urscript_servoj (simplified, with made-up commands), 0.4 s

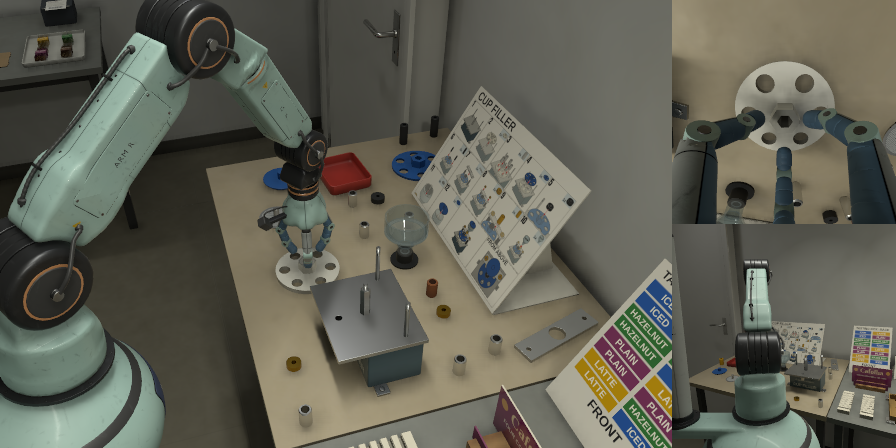R joints -9 41 103 -2 31 -46, 486 84 857, 0 0 -100, 55 83 0, 45, tips 0 -31 147, 26 16 146, -27 16 146. Torso joints 307. Base. Camera -90 -744 1727, 49 61 -62, 78 -63 -2
servoj([-0.1654, 0.7174, 1.7956, -0.0300, 0.5373, -0.7962])
rq_move(173)
set_thumb([0.000, -0.031, 0.147])
set_index([0.026, 0.016, 0.146])
set_middle([-0.027, 0.016, 0.146])
set_torso([0.307])
set_base([0.000, 0.000, 0.0000])

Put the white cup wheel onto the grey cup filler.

servoj([-0.1666, 0.7448, 1.7911, -0.0304, 0.5130, -0.7943])
set_thumb([0.000, -0.031, 0.146])
set_index([0.027, 0.016, 0.146])
